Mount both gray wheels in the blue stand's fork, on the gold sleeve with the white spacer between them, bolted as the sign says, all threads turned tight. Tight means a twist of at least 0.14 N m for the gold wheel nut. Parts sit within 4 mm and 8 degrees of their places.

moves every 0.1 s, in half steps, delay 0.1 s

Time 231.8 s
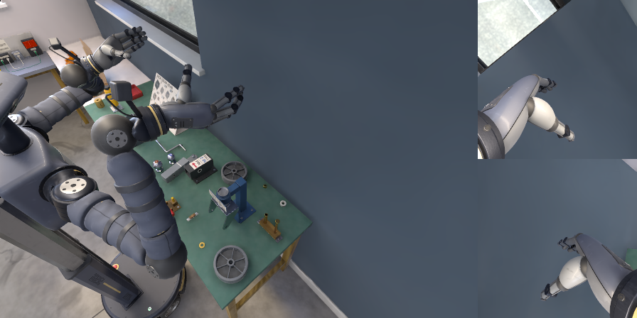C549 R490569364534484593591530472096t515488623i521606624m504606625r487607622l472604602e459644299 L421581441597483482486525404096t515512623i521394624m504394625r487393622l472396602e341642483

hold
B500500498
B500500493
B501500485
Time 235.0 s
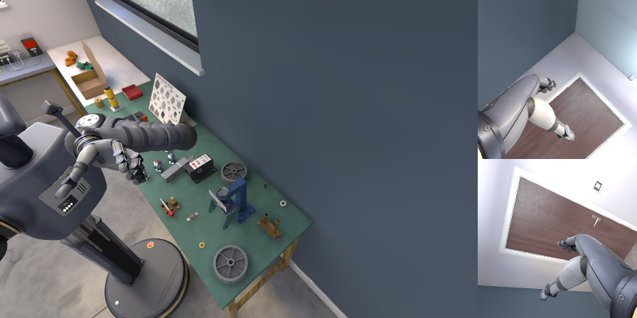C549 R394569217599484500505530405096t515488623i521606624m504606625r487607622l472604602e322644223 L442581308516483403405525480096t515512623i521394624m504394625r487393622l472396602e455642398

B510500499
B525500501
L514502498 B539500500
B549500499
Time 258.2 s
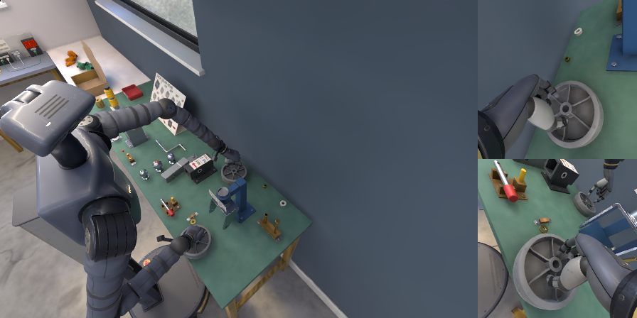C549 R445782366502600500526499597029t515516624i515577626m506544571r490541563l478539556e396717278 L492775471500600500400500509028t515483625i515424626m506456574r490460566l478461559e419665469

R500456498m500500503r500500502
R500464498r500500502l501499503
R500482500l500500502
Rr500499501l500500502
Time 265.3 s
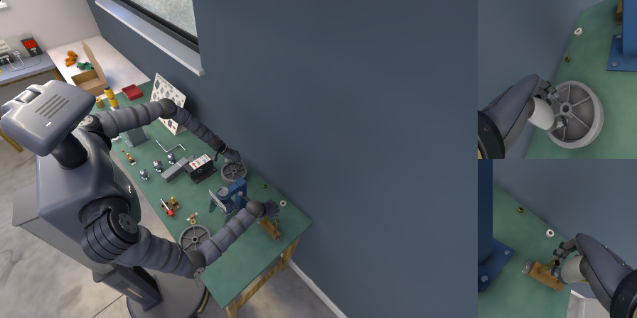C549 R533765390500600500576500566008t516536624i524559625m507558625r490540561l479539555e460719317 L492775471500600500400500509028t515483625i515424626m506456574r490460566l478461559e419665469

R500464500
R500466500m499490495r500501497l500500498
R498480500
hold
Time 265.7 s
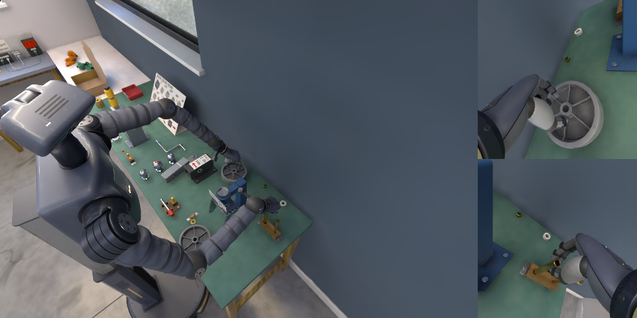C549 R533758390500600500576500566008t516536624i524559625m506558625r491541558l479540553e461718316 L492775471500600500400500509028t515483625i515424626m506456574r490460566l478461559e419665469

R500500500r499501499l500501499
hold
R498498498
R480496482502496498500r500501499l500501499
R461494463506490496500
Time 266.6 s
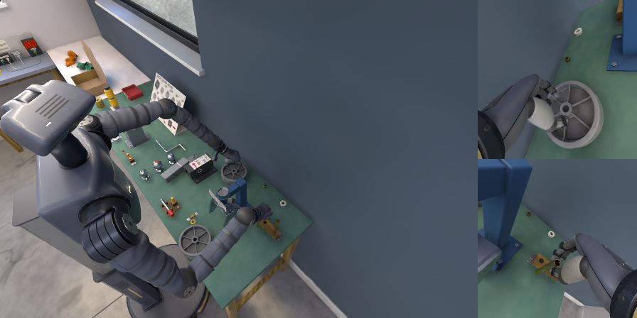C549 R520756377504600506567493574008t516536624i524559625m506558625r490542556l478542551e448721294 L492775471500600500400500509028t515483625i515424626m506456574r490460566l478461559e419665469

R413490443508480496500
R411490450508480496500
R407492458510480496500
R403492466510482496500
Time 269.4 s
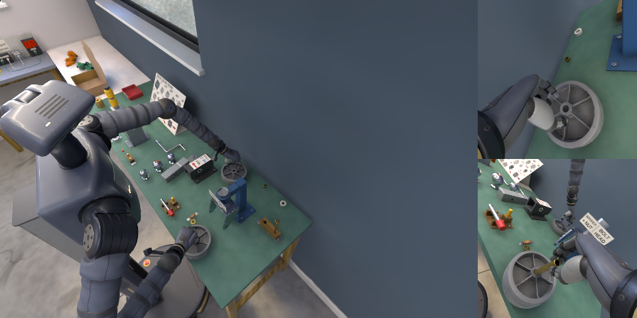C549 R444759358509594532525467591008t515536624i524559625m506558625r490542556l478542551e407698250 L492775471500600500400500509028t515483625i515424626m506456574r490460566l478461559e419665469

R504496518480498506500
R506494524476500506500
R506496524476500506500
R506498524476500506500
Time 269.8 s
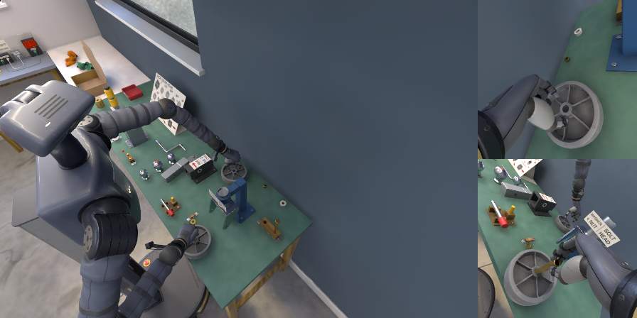C549 R444759361505598518525481595008t515535624i524559625m506558625r490542556l478542551e403707260 L492775471500600500400500509028t515483625i515424626m506456574r490460566l478461559e419665469

R506500522478500506500
R504504514
R502508508496500500500
hold
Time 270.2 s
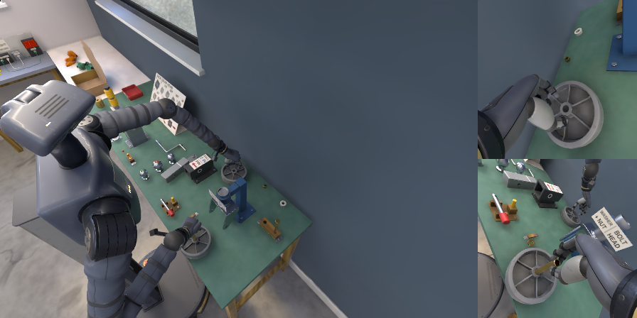C549 R446760365502600506526494596008t515536624i524559625m506558625r490542556l478542551e404713268 L492775472500600500400500509028t515483625i515424626m506456574r490460566l478461559e419665469

hold
hold
Rt503519493i497488495r500501500
R500500500
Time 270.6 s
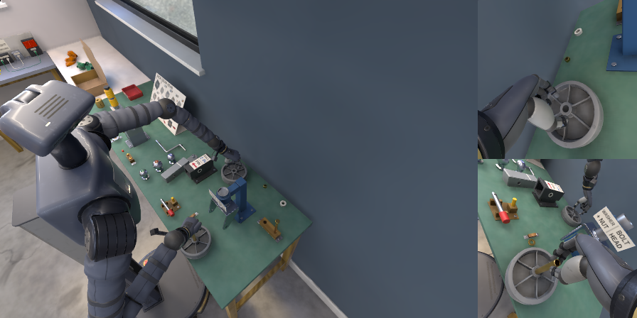C549 R445760365502600506526494596008t515536624i524559625m506558625r490542556l478542551e404713268 L492775471500600500400500509028t515483625i515424626m506456574r490460566l478461559e419665469

R500510500e494502504
R500524500
R498528500
R498528500
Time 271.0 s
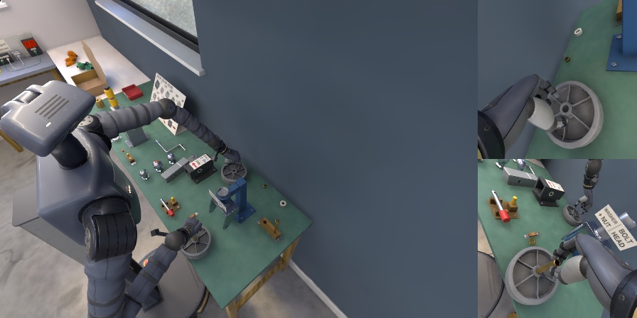C549 R446764365502600506526494596008t517535624i523559625m506557625r490543556l478542551e403714269 L492775471500600500400500509028t515483625i515424626m506456574r490460566l478461559e419665469

R500530500
R502528500
R500516500t501519493m499492496
R500504500
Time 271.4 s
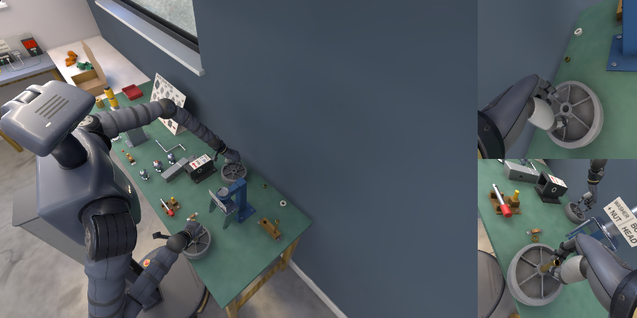C549 R446770365502600506526494596008t517535624i523559625m506557625r490543556l478542551e403714269 L492775471500600500400500509028t515483625i515424626m506456574r490460566l478461559e419665469

hold
hold
R500500500t500511497i499493498m500495498
Rt500501500i500499500m500499500
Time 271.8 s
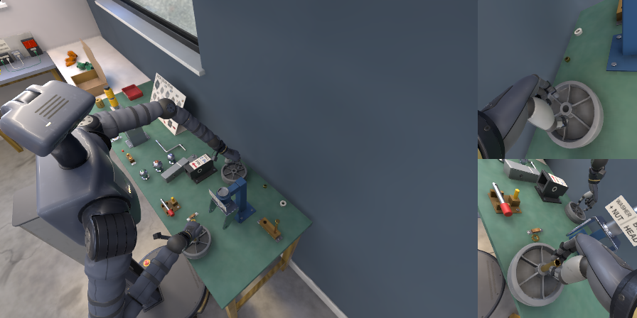C549 R445770365502600506526494596008t516535624i523559625m505557625r490543556l478542551e403714269 L492775471500600500400500509028t515483625i515424626m506456574r490460566l478461559e419665469

Rt500499500i500501500m500501500
Rt500498500i500503500m500503500
Rt500497499i500504499m500504499
Rt500493500i500507500m500508500r500499502l500499501
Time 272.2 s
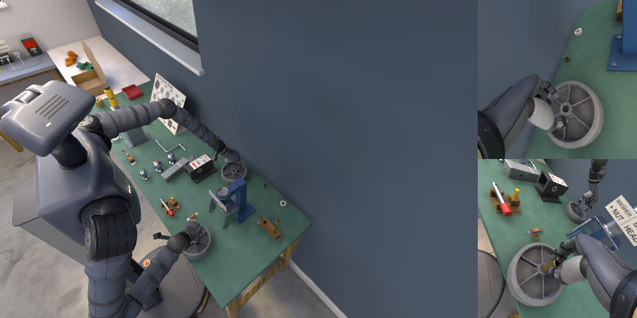C549 R446770365502600506526494596013t516533624i523562625m505560625r490543556l478542551e403714269 L492775471500600500400500509028t515483625i515424626m506456574r490460566l478461559e419665469

Rt500491500i500509500m501510500r500497503l500499503
Rr500498506
Rm501505500r500499505l501499505
hold
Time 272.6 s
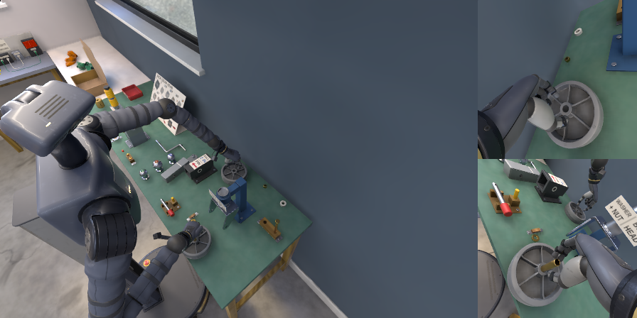C549 R446770365502600506526494596031t516524624i523571625m506570625r490540561l478540554e403714269 L492775471500600500400500509028t515483625i515424626m506456574r490460566l478461559e419665469

R500492498r500500502l500500503
R500476498t500499500r500500502l500500502
R500464500r500500502l500500502
R500462500r500500502
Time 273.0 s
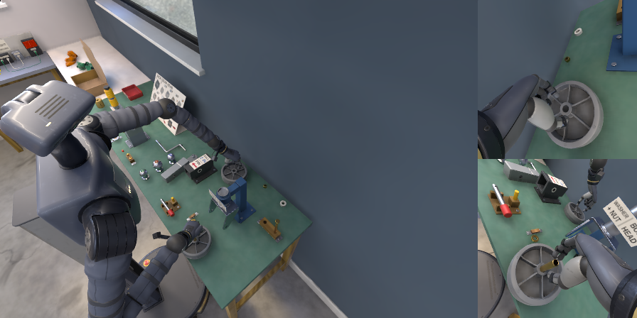C549 R446766365502600506526494596033t515523624i523571625m506571625r490541564l478540558e403714269 L492775471500600500400500509028t515483625i515424626m506456574r490460566l478461559e419665469

R500470500
R500484500r500500501l501499501
hold
hold
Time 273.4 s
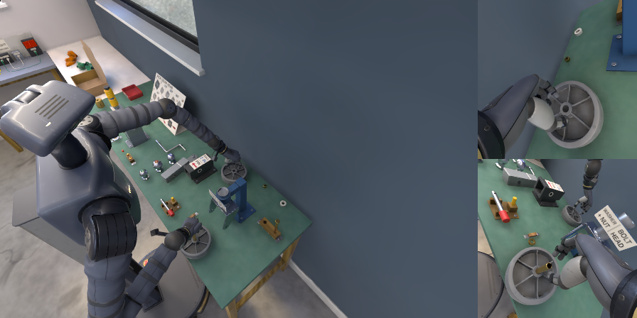C549 R446761365502600506526494596033t515523624i523571625m506571625r490540566l479539560e403714268 L492775471500600500400500509028t515483625i515424626m506456574r490460566l478461559e419665469

R522490490500506500500t500496500i500504500m500504500
R550478479500512500500t500493500i500506500m500507500
R572470473500516500500e526502494
R584466471500518502500i500503500e534504497
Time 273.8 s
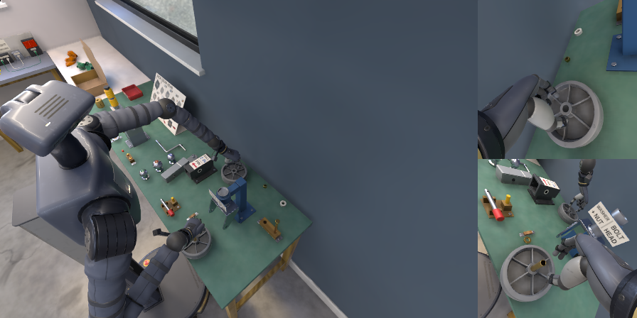C549 R453758362502600506532494595043t515518624i523576625m506576625r490540566l479539560e407714267 L492775471500600500400500509028t515483625i515424626m506456574r490460566l478461559e419665469

R592464476500520500500e542510505
R594464484500520500500e548516515
R596466496500520500500
R596466508500520500500
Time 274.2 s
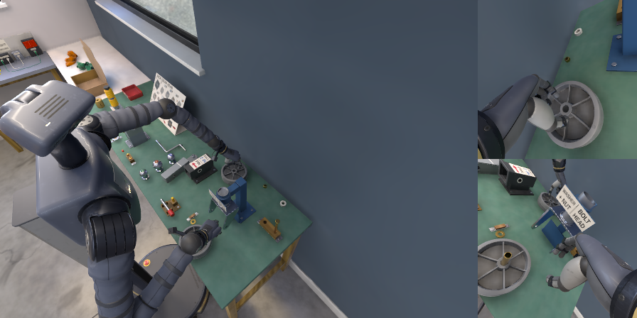C549 R473750358502600506546494589047t515516624i523577625m506578625r490540566l479539560e418717271 L492775471500600500400500509028t515483625i515424626m506456574r490460566l478461559e419665469

R594470520500518500500
R593472530500516498500
R589474542500514498500
R585476551500512500500
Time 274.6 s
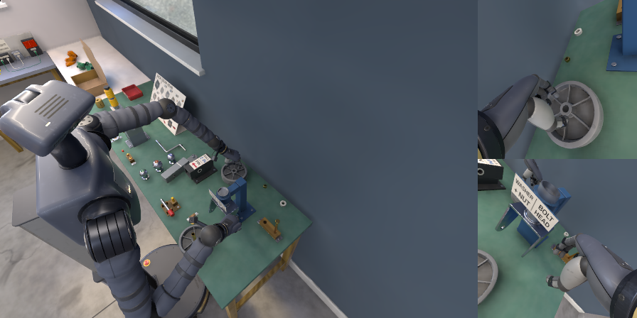C549 R494744363503600505557494582047t515516624i523577625m506578625r490540566l479539560e434722283 L492775471500600500400500509028t515483625i515424626m506456574r490460566l478461559e419665469

R579480559500512500500
R577482565500510498500
R575482569500510498500e559498585
R573482569500510500500e555492585
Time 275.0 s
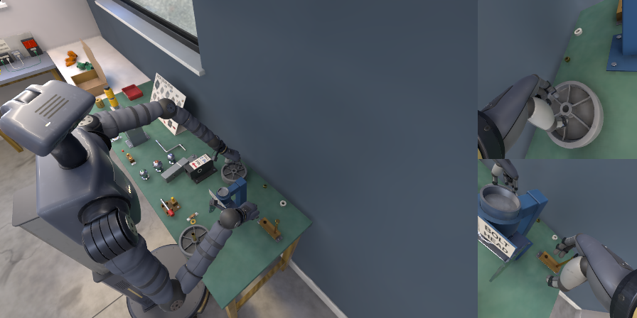C549 R512739376504600505564494577047t515516624i523577625m506578625r490540566l479539560e450722301 L492775471500600500400500509028t515483625i515424626m506456574r490460566l478461559e419665469

R573482569500508500500
R575482567502508498500
R573484569502510498500e559466563
R573484569500510498500e567454553
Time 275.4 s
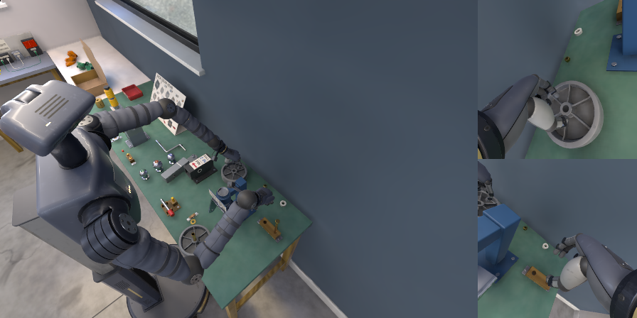C549 R529736392504600505569494572047t515516624i523577625m506578625r490540566l479539560e463716318 L492775472500600500400500509028t515483625i515424626m506456574r490460566l478461559e419665469

R573484567500510498500e573444547
R573484567502510498500e569438547
R573484567502508500500e569428549
R573488565502508500500e557424557
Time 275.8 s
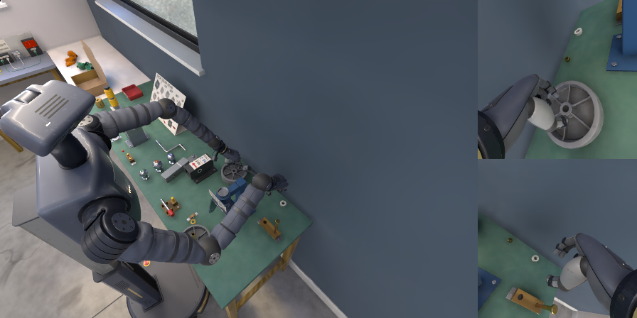C549 R545732407504600504574494567047t515516624i523577625m506578625r490540566l479539560e479702329 L492775471500600500400500509028t515483625i515424626m506456574r490460566l478461559e419665469

R565500555502508498500e535436559
R547510543
R524510522
R508504506
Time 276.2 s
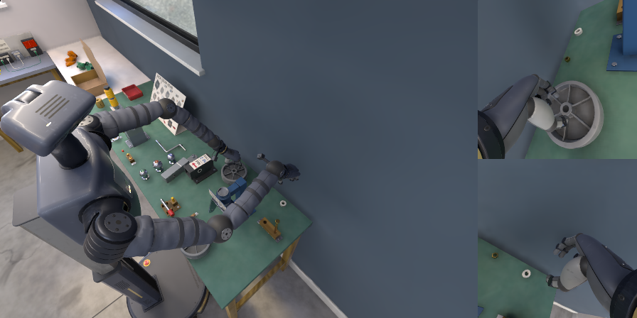C549 R558732418504600504576494564047t515516624i524577625m506578625r490540566l479539560e484691341 L492775472500600500400500509028t515483625i515424626m506456574r490460566l478461559e419665469

R500502498
hold
hold
R500506500
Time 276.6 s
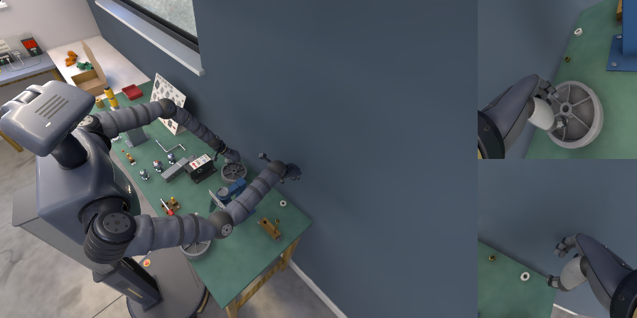C549 R558732418505600505576493564047t515516624i523577625m506578625r490540566l479539560e484691341 L492775471500600500400500509028t515483625i515424626m506456574r490460566l478461559e419665469

R500516500e500514502 L500498502e496500508
R500524500e500524502 Le494500512
R500528500e500532500 Le496500512
R500530500e502534500 Le496500512
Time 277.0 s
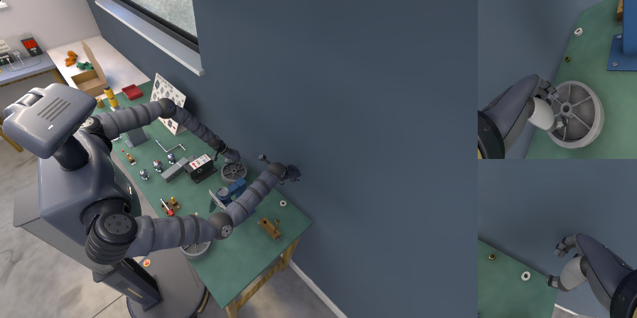C549 R558736418505600505576493564047t515516624i523577625m506578625r490540566l479539560e484695341 L492775472500600500400500509028t515483625i515424626m506456574r490460566l478461559e418666471

R500532500e500534500 Le494504512
R500530500e500532500 L500500500e494504510
R498528500e500528500 Le496504508
R498520500e500522500 Le496504506
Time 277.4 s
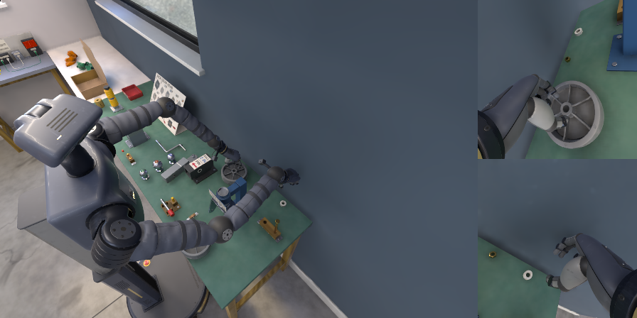C549 R558744418505600505576493564047t515516624i523577625m506578625r490540566l479539560e484703341 L492775472500600500400500509028t515483625i515424626m506456574r490460566l478461559e417667473

R500512500e502512500
hold
hold
hold
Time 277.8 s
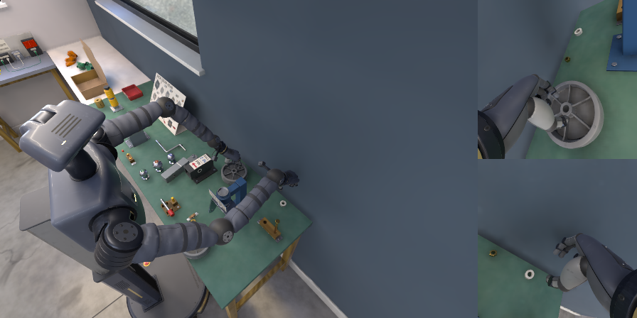C549 R558746418505600505576493564047t515516624i524577625m506578625r490540566l479539560e484704341 L492775472500600500400500509028t515483625i515424626m506456574r490460566l478461559e417667474

hold
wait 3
Le494506504
hold
hold
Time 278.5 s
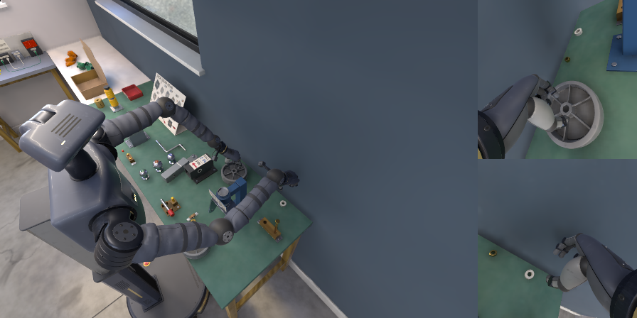C549 R558746418505600505576493564047t515516624i523577625m506578625r490540566l479539560e484704341 L492775472500600500400500509028t515483625i515424626m506456574r490460566l478461559e416667474

Le496508504
hold
hold
Le494504504
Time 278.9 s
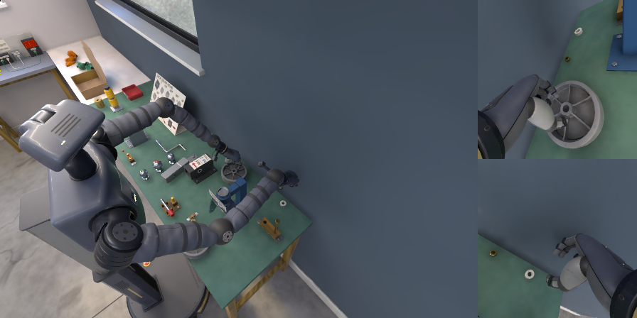C549 R558746418505600505576493564047t515516624i523577625m506578625r490540566l479539560e484704341 L492775472500600500400500509028t515483625i515424626m506456574r490460566l478461559e415668475

hold
Le490508506
hold
Le490512506
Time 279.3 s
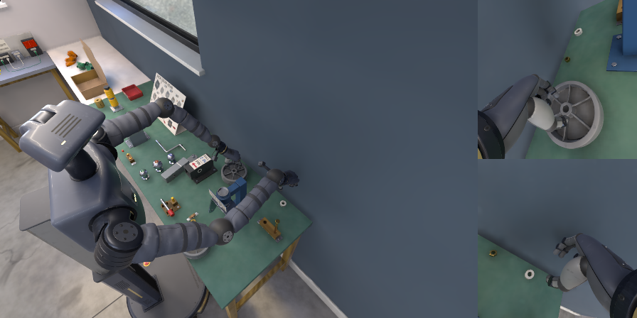C549 R558746418505600505576493564047t515516624i524577625m506578625r490540566l479539560e484704341 L492775472500600500400500509028t515483625i515424626m506456574r490460566l478461559e414669476

hold
hold
hold
hold
L502500498
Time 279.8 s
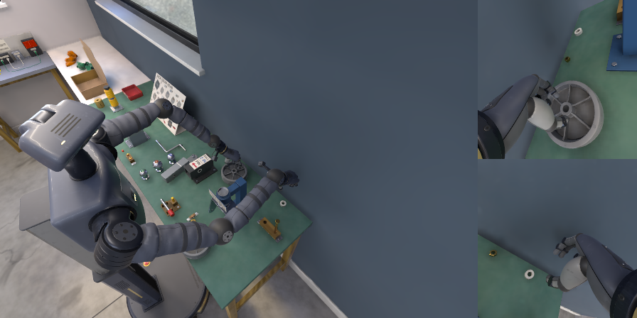C549 R558746418505600505576493564047t515516624i523577625m506578625r490540566l479539560e484704341 L492775472500600500400500509028t515483625i515424626m506456574r490460566l478461559e413671476

L504498492498502498500
L510496486498502494500
L516496482498504490500
L522494476496504488500
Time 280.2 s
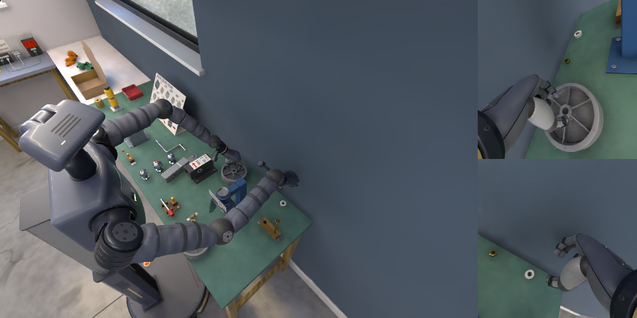C549 R558746418505600505576493564047t515516624i524577625m506578625r490540566l479539560e484704341 L494775469503600499401503511028t515483625i515424626m506456574r490460566l478461559e412672476

L526492474496504486500
L531488469498504484500
L533486469498504482500
L535482469498502478500e496524498
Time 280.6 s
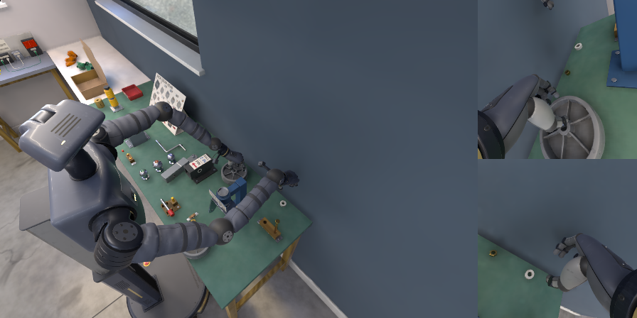C549 R558746418505600505576493564047t515516624i524577625m506578625r490540566l479539560e484704341 L501772463514599496402515514028t515483625i515424626m506456574r490460566l478461559e412676476

L536482475500498478500e494526498
L538480481502496478500
L536480487504494478500e490534496
L534478495506492480500e488534496
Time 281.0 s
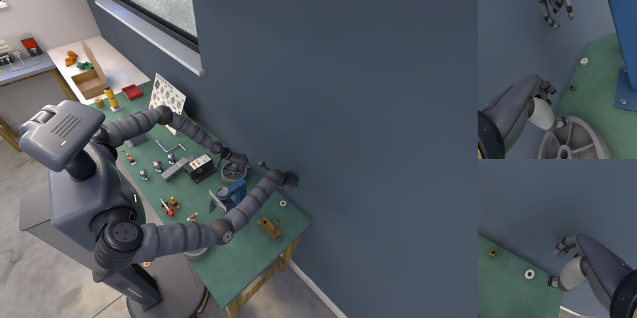C549 R558746418505600505576493564047t515516624i524577625m506578625r490540566l479539560e484704341 L510768458530595497406531512028t515483625i515424626m506456574r490460566l478461559e410682475

L530480503506488484500e486536494
L524484512508484486500e486536494
L516492520510482492500e484534494
L508498526512482498500e484540492
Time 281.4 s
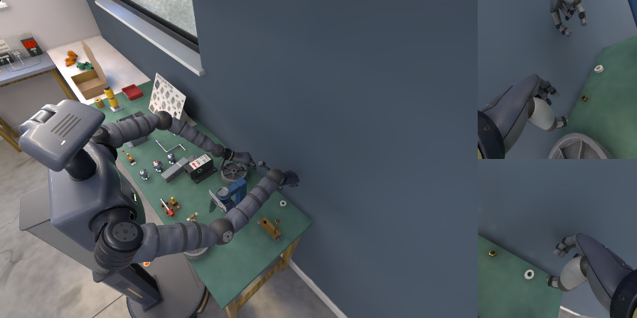C549 R558746418505600505576493564047t515516624i523577625m506578625r490540566l479539560e484704341 L516764461541591507409541503028t515483625i515424626m506456574r490460566l478461559e408690474

L499504530512482502500e482536492
L491510530510484508500e482534492
L485512532506484514500e482532494
L477516532504486516500e480530494
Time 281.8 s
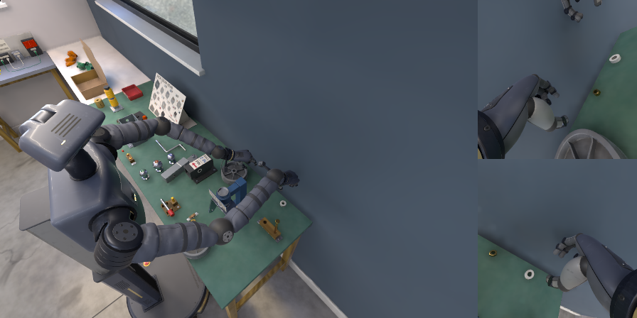C549 R558746418505600505576493564047t515516624i523577625m506578625r490540566l479539560e484704341 L515766467535592517407537495028t515483625i515424626m506456574r490460566l478461559e404697472

L472516528504492518500e480528494
L470518525500496522500e482526494
L466520519496498522500e482524494
L466518513496502520500e482522494
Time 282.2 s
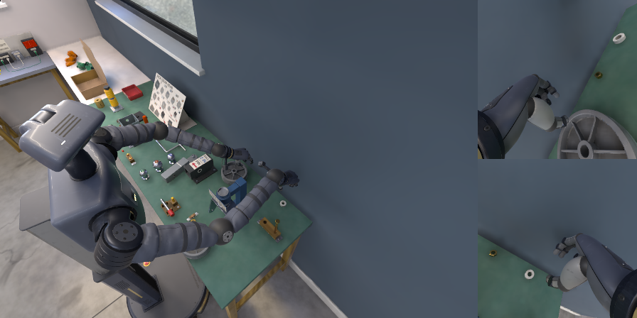C549 R558746418505600505576493564047t515516624i524577625m506578625r490540566l479539560e484704341 L508770473520596519403522489028t515483625i515424626m506456574r490460566l478461559e399703471

L466516507494508520500e482520494
L466516501490510518500e484520494
L468514499490510514500e484518494
L472510496490512512500e486516496
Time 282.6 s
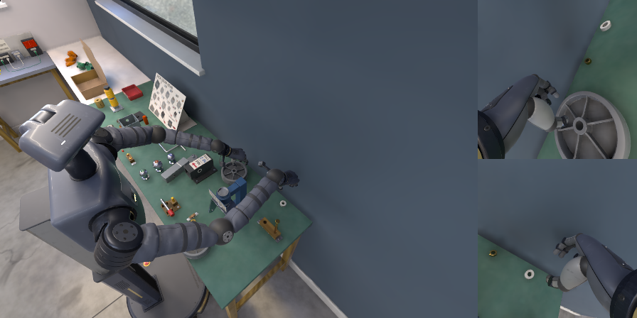C549 R558746418505600505576493564047t515516624i524577625m506578625r490540566l479539560e484704341 L500774474507599513401508493028t515483625i515424626m506456574r490460566l478461559e395707470

L476506496490514510500e486514496
L478504494490514508500e488512496
L482502494492512504500e488508498
L484502494492510502500e490508498
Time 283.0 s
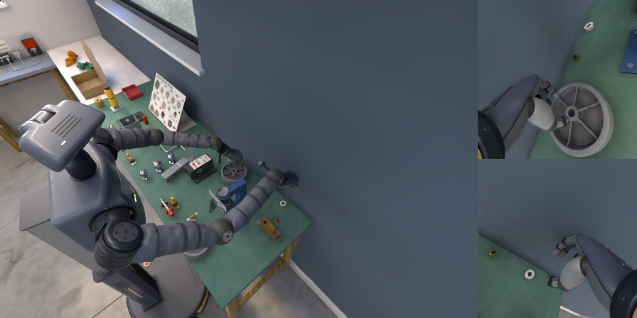C549 R558746418505600505576493564047t515516624i524577625m506578625r490540566l479539560e484704341 L495775473501600505400501503028t515483625i515424626m506456574r490460566l478461559e392710469

L488500496494508502500e492506498
L492498498496506502500e494504498
L494498498498504500500e496504498
L498500498498502500500
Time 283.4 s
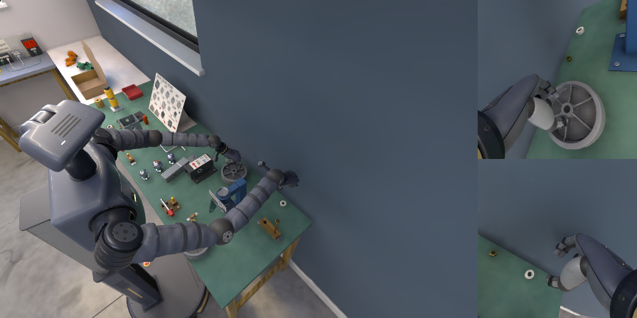C549 R558746418505600505576493564047t515516624i523577625m506578625r490540566l479539560e484704341 L492775472500600501400500509028t515483625i515424626m506456574r490460566l478461559e391711469

hold
hold
hold
L500498500
R500504500
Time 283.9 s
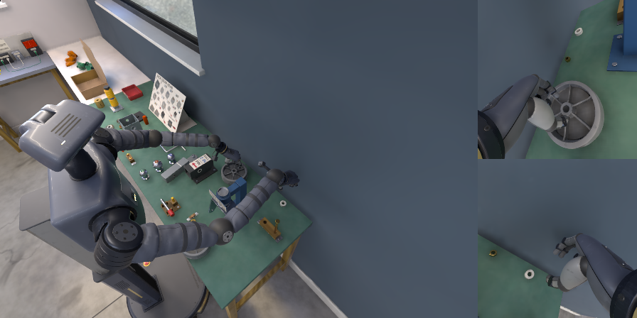C549 R558746418505600505576493564047t515516624i524577625m506578625r490540566l479539560e484704341 L492775472500600500400500509028t515483625i515424626m506456574r490460566l478461559e391711469

R500510500e500512500 Le496508504
R500516500e500520500 Le496514508
R500520500e500524500 Le496516508
R500522500e500524500 L500496500e496518508
